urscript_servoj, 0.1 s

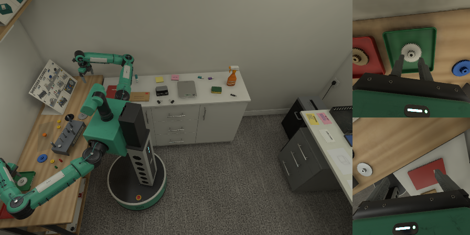R joints 114 79 -90 111 -77 110 -142, 457 -462 215, 1 0 -100, -8 -100 0, 110. L joints 108 62 -110 95 98 -85 32, 596 415 66, 0 0 -100, 0 -100 0, 34. Torso joints 519. Base. Camera -552 720 1406, 13 -60 -79, -98 -20 0
servoj([1.9965, 1.3812, -1.5654, 1.9337, -1.3391, 1.9275, -2.4701]) # right
rq_move(0) # right
servoj([1.8827, 1.0760, -1.9218, 1.6662, 1.7062, -1.4803, 0.5635]) # left
rq_move(176) # left
set_torso([0.519])
set_base([0.000, 0.000, 0.0000])

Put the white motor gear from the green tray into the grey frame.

servoj([1.8521, 1.0801, -1.9266, 1.6765, 1.6875, -1.4494, 0.5712]) # left
set_base([0.000, 0.000, 0.0001])
